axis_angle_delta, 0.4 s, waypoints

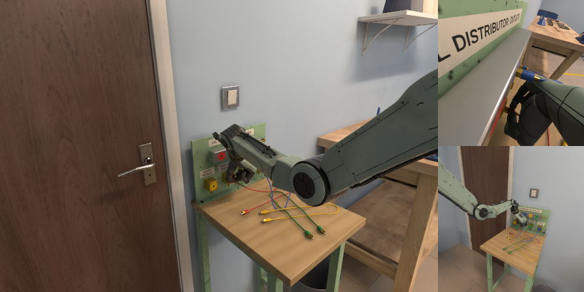R 662 438 65, 9 40 -91, 71 -67 -22, 0, tips 21 45 128, 24 72 132, 8 54 76, -13 52 67. Base. Camera -248 296 546, 92 20 -33, 20 -98 -4

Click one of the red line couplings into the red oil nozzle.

position: -0.7 -0.5 0.7; rotation: 0.02 0.03 1.00 0.6; gripper: 0.6; thumb: 0.0 -0.6 0.0; index: -0.1 0.5 -0.1; middle: 0.0 0.0 0.0; ring: 0.0 0.0 0.1
base: 0.0 0.0 0.0
